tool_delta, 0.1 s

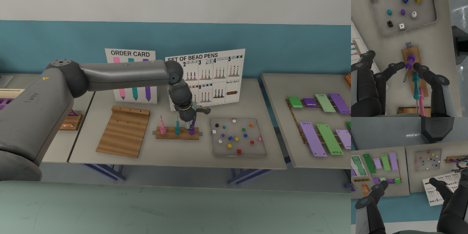R 512 225 252, 0 100 0, -100 0 4, 92, tips 0 -58 145, 23 102 129, 0 52 146, -23 102 129. L 81 635 354, 29 96 0, -33 11 -94, 17, tips 0 17 144, 23 -79 144, 0 -18 146, -23 -90 140. Base. Head 2 59. Camera 762, 0 86 52, 100 0 0

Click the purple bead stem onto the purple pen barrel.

R501501500500500500484t500507500i500501500m500489500r500501500 L500500500500500500511t500506500i500483490m500496500r500492494 B500500500
